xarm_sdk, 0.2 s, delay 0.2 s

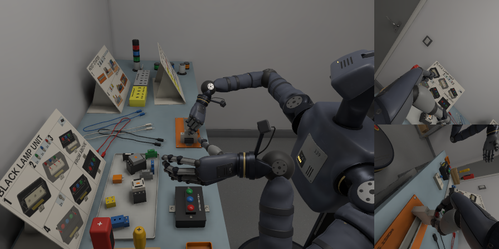R 475 -382 71, 49 1 -87, 0 100 2, 4, tips 14 34 123, 16 60 125, 6 45 63, -10 43 56, -22 42 51. L 530 114 349, 63 -76 -17, -76 -64 4, 96, tips 15 12 123, 21 -106 124, 4 -106 125, -13 -107 122, -28 -104 102. Base. Camera 566 624 753, -6 -84 -54, -100 4 5
right.set_servo_cartesian([474.9, -382.4, 70.9, 179.0, 29.5, 179.5])
right.set_gripper_position(32)
right.move_thumb(13.8, 33.6, 123.4)
right.move_index(15.6, 59.6, 125.0)
right.move_middle(6.4, 45.0, 62.8)
right.move_ring(-10.0, 42.8, 55.7)
right.move_little(-22.0, 42.1, 51.0)
left.set_servo_cartesian([530.2, 113.5, 349.1, 166.2, -80.2, -36.2])
left.set_gripper_position(850)
left.move_thumb(15.1, 12.0, 123.1)
left.move_index(21.1, -105.7, 124.2)
left.move_middle(3.9, -106.2, 125.3)
left.move_ring(-12.6, -106.9, 121.5)
left.move_little(-28.1, -104.4, 102.2)
base.move(0.0, 0.0, 0.0)

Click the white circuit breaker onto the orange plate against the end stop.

right.set_servo_cartesian([475.1, -381.9, 76.8, 179.0, 28.4, 179.9])
right.set_gripper_position(0)
right.move_thumb(19.5, 68.1, 106.2)
right.move_index(22.8, 25.3, 105.9)
right.move_middle(6.4, 45.0, 62.7)
right.move_ring(-10.1, 43.1, 55.4)
right.move_little(-21.6, 42.2, 51.2)
left.set_servo_cartesian([532.7, 112.0, 348.5, 166.1, -80.0, -36.2])
